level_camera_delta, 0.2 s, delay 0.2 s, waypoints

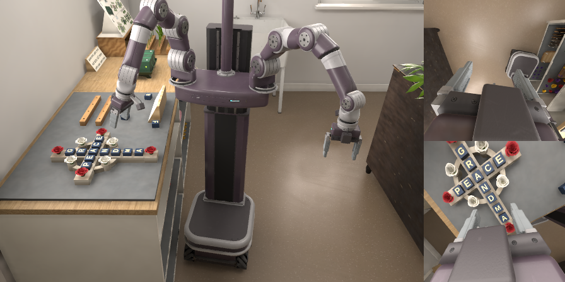R -381 726 1264, -32 94 12, 38 1 92, 70. L 484 772 1087, 0 100 0, -98 0 18, 94. Base. Camera 932, 0 55 84, 100 0 0

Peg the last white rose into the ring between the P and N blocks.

R506496507501501499500 L500501500500500500500 B499500500
